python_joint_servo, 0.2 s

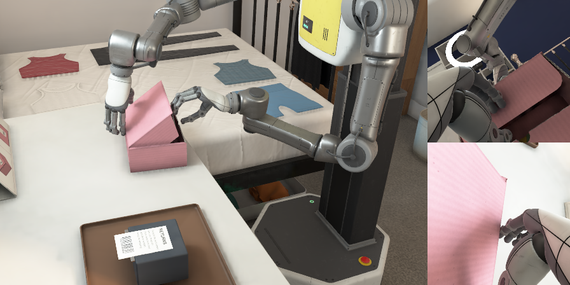R joints 72 26 -71 73 68 -78 3, 721 -76 882, -17 -48 -86, 53 69 -49, 97, tips 9 -6 133, 26 106 136, 7 108 136, -11 108 131. L joints 6 12 -47 104 -72 -41 80, 570 -4 899, 81 -14 -57, -56 10 -82, 35, tips 14 -26 135, 26 -76 136, 6 -77 136, -11 -76 131. Torso joints 734. Base. Camera 948 1263 1578, -31 -80 -51, -94 35 1
right.servo_j([1.259, 0.457, -1.236, 1.273, 1.190, -1.360, 0.057])
right.gripper.move(0.097)
right.move_thumb(0.009, -0.006, 0.133)
right.move_index(0.026, 0.106, 0.136)
right.move_middle(0.007, 0.108, 0.136)
right.move_ring(-0.011, 0.108, 0.131)
left.servo_j([0.099, 0.204, -0.828, 1.808, -1.253, -0.715, 1.392])
left.gripper.move(0.035)
left.move_thumb(0.014, -0.026, 0.135)
left.move_index(0.026, -0.076, 0.136)
left.move_middle(0.006, -0.077, 0.136)
left.move_ring(-0.011, -0.076, 0.131)
torso.move(0.734)
base.move(0.000, 0.000, 0.000)

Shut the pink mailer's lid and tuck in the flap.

right.servo_j([1.224, 0.499, -1.217, 1.348, 1.159, -1.320, 0.113])
right.gripper.move(0.098)
right.move_index(0.025, 0.108, 0.136)
right.move_middle(0.007, 0.109, 0.136)
right.move_ring(-0.011, 0.109, 0.131)
left.servo_j([0.116, 0.219, -0.850, 1.806, -1.240, -0.744, 1.401])
left.gripper.move(0.036)
left.move_thumb(0.015, -0.026, 0.135)
left.move_index(0.026, -0.077, 0.136)
left.move_middle(0.006, -0.077, 0.135)
